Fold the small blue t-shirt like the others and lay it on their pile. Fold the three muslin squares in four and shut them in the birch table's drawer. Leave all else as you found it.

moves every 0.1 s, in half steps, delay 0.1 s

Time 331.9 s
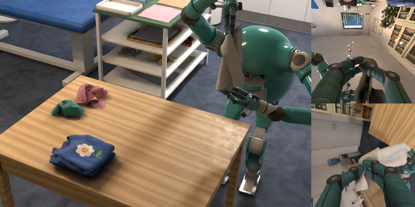C533 R581670647497557418502582557000t500495643i512506645m488507646e550690735 L586740645407465514484501401000t500504642i512494644m488493645e712774655

hold
hold
Lt500490495
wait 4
R492500505500500498500 L506496499497500492500
R485500507500500496500 L512492495493500485500
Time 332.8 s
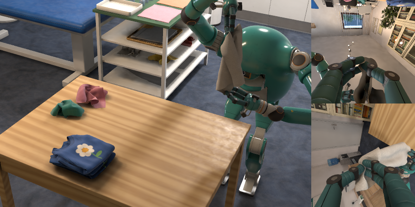C533 R581670647497557418502582557000t500495643i512506645m488507646e549690735 L586741645407466515484501401000t500504642i512495644m488494645e713772654

R477500512499498494500 L515484493490500477500
R473502512501498492500 L519482490487500471500
R469502513501498490500 L521478490485498469500
R469502515501498490500 L523478490485498467500
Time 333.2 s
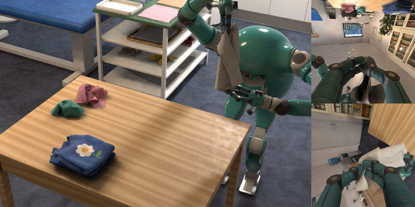C533 R576670650501558418505582558000t500495643i512506645m488507646e544692737 L590738644403484516485495401000t500504642i512495644m488493645e720751653

R471502515501498490500 L521476490487498467500
R471502515501498492500 L519476488487498467500
R471502515501498492500 L517476491487500467500
R471502515499498492500 L515474491485500467500m500510496
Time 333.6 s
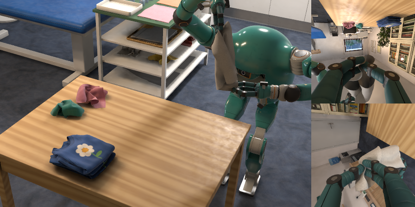C533 R570671653506558419510581558000t500495643i512506645m488507646e539694740 L594733641402509515484489402000t500504642i512495644m488493645e723727656

R473504512499498490500 L513472493485498467500
R473504512501498490500 L512472495487498467500
R473504512503498490500 L510472495485498469500i500507497
R473506512505498490500 L508472497483498469500
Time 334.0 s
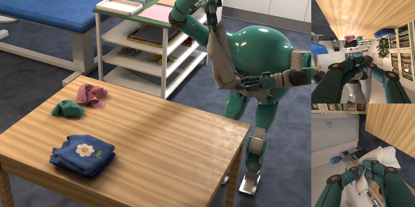C533 R564672656511557419515580559000t500495643i512506645m488507646e534697742 L597728640406533512482484403000t500504642i512496644m488493645e721712661

R473510512505498490500 L506470499481496469500
R473512514505498490500 L506468499481496469500i500507497e475456512
R471516515505500490500 L506468499481496469500e470466507
R473518512505500490500 L506468497481496469500e466468507
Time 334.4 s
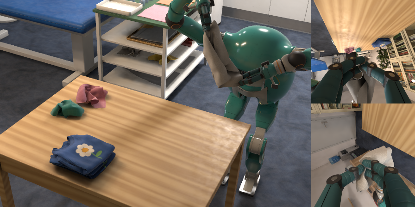C533 R558674659517559421520576562000t500495643i512506645m488507646e530700745 L599722639416554504480475405000t500504642i512496644m488493645e716703664

R473522512505498488500 L504466500481498469500e462470507
R473522512505498488500 L504464502481498469500e458470508
R475524512505498490500 L504464502482496471500e455470508
R477524510505498490500 L502466502484496471500e453472510
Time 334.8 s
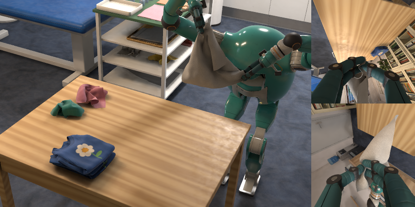C533 R552678661523560424526572564000t500495643i512506645m488507646e526704747 L601715639430572493475468409000t500504642i512496644m488493645e707697665

R477526510507498489500 L502466502483498469500e447472511
R479526510507498487500 L502466504481498469500e445474511
R483528508505500488500 L502466504482496471500e445476513
R486528505505500490500 L500468504480496472500e445478515
